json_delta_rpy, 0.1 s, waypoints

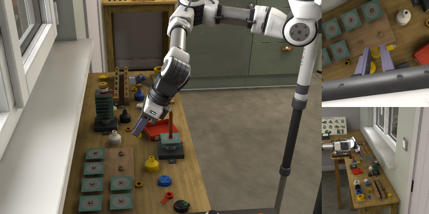R 783 213 112, 49 -8 -87, -16 -99 0, 20. Base. Camera 795 1219 737, -7 -87 -48, -100 8 0

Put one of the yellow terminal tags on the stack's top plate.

{"arm": {"position": {"x": -5.0, "y": -1.7, "z": 25.1}, "rotation": {"roll": -0.1, "pitch": 0.0, "yaw": -6.6}, "grip": 0.10}, "base": {"forward": 0.1, "left": 0.0, "turn_left": 0.0}}
